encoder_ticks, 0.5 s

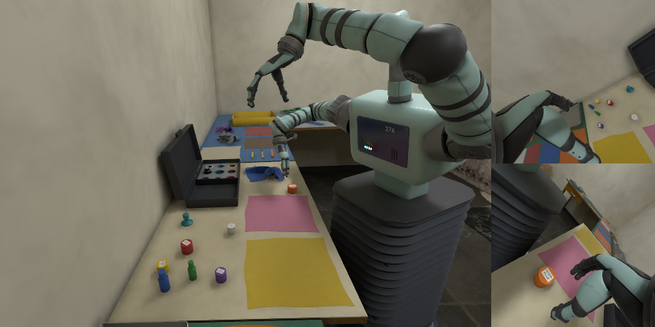R joints -34 70 31 137 121 -72 -30, 269 -331 90, 1 0 -100, 37 93 0, 60, tips 13 3 105, 18 75 106, 4 75 106. L joints 133 37 -71 83 128 -118 115, 496 -39 448, 0 0 -100, -100 0 0, 81, tips 13 10 103, 18 -89 104, 3 -90 105. Torso joints 187. Base. Camera 807 548 548, -35 -86 -38, -92 39 -4
1663,2849,2398,3605,3424,1224,1711,60,13,3,105,18,75,106,4,75,106,3567,2472,1240,2994,3499,702,3356,81,13,10,103,18,-89,104,3,-90,105,187,0,0,2048

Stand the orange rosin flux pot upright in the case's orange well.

1693,2826,2261,3660,3292,1276,1720,60,13,3,105,17,76,105,4,75,106,3567,2472,1240,2994,3499,702,3356,81,13,10,103,18,-89,104,3,-90,105,187,0,0,2048
